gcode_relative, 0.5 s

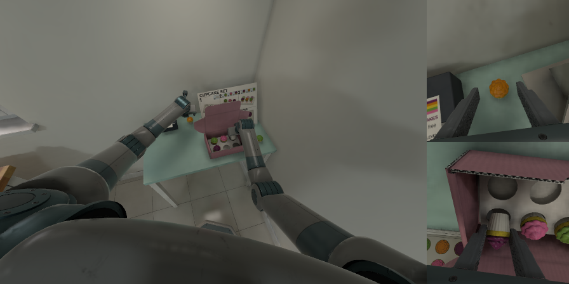R 748 7 63, 46 21 -86, -42 91 0, 41. L 818 336 116, 54 16 -82, 30 -96 1, 69. Base. Head 11 54. Camera 128 16 825, 57 11 -82, 20 -98 0

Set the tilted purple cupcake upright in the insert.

T1 G91 G1 X-3.5 Y-3.6 Z4.3 A7.1 B-14.9 C-0.9 S40.6
